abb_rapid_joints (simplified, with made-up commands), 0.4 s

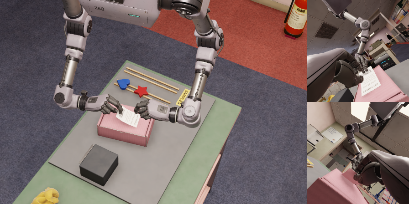R joints -23 -1 79 92 -94 -129, 113 11 123, 2 85 -53, -9 53 85, 0, tips 15 43 123, 21 54 125, 5 54 125, -12 43 56, -28 40 51. L joints -33 15 99 99 -84 -114, 114 103 151, 0 -72 -70, 0 70 -72, 12, tips 15 -33 124, 22 -61 125, 5 -61 125, -11 -40 66, -27 -37 60. Torso joints 794. Base. Camera 1208 355 1595, -62 -11 -77, -25 97 6
T_ROB_R: MoveAbsJ [-23.5,-1.5,79.3,91.5,-94.4,-128.9], v10, fine, tool0;
T_ROB_R: g_MoveTo 0.0;
T_ROB_R: Set_thumb [14.9,43.1,123.4];
T_ROB_R: Set_index [21.0,54.1,125.0];
T_ROB_R: Set_middle [5.0,53.7,124.9];
T_ROB_R: Set_ring [-11.8,43.3,55.8];
T_ROB_R: Set_little [-27.8,40.3,50.7];
T_ROB_L: MoveAbsJ [-33.2,15.4,99.2,98.9,-84.4,-113.8], v10, fine, tool0;
T_ROB_L: g_MoveTo 12.4;
T_ROB_L: Set_thumb [15.0,-33.1,124.0];
T_ROB_L: Set_index [21.7,-60.5,125.1];
T_ROB_L: Set_middle [5.0,-60.5,125.5];
T_ROB_L: Set_ring [-11.3,-40.1,65.8];
T_ROB_L: Set_little [-27.0,-37.3,59.6];
Set_torso [793.7];
Set_base [0.0,0.0,0.0];

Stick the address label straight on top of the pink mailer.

T_ROB_R: MoveAbsJ [-22.6,-1.1,77.3,91.7,-94.4,-130.0], v20, fine, tool0;
T_ROB_R: Set_thumb [16.2,53.9,119.4];
T_ROB_R: Set_index [20.1,46.5,122.1];
T_ROB_R: Set_middle [5.0,48.6,122.6];
T_ROB_R: Set_ring [-11.7,43.4,55.8];
T_ROB_R: Set_little [-27.6,40.4,50.6];
T_ROB_L: MoveAbsJ [-33.1,14.9,99.0,98.3,-84.5,-113.9], v10, fine, tool0;
T_ROB_L: g_MoveTo 12.6;
T_ROB_L: Set_thumb [15.0,-32.9,124.0];
T_ROB_L: Set_index [21.9,-60.6,125.1];
T_ROB_L: Set_middle [5.0,-60.8,124.7];
T_ROB_L: Set_ring [-11.5,-40.0,65.9];
T_ROB_L: Set_little [-27.2,-37.2,59.7];
Set_base [-0.1,0.0,0.0];
